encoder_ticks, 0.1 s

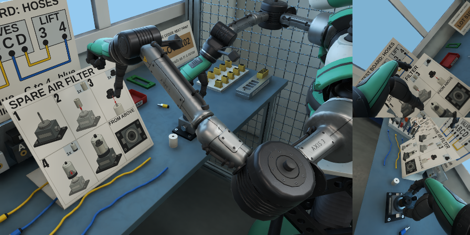R joints 101 31 -88 111 70 -63 39, 471 53 121, 2 -1 -100, 70 71 1, 46, tips 16 17 124, 24 77 126, 6 77 126, -9 40 59, -21 39 53. L joints 93 72 -61 99 90 -53 -7, 599 291 290, 42 -9 -90, -76 52 -40, 96, tips 15 12 123, 24 -105 124, 6 -106 125, -10 -40 67, -22 -39 60. Torso joints 230. Base. Camera 159 839 627, 35 -75 -56, -91 -42 -1
3194,2403,1049,3306,2844,1335,2494,46,16,17,124,24,77,126,6,77,126,-9,40,59,-21,39,53,3108,2862,1355,3178,3076,1445,1963,96,15,12,123,24,-105,124,6,-106,125,-10,-40,67,-22,-39,60,230,0,0,2048

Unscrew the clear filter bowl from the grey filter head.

3149,2406,1097,3212,3073,1379,2035,31,16,39,119,23,64,124,6,64,122,-10,40,57,-21,40,52,3109,2861,1355,3179,3076,1444,1963,96,15,12,123,24,-105,124,5,-106,125,-10,-40,66,-21,-39,59,229,0,0,2048
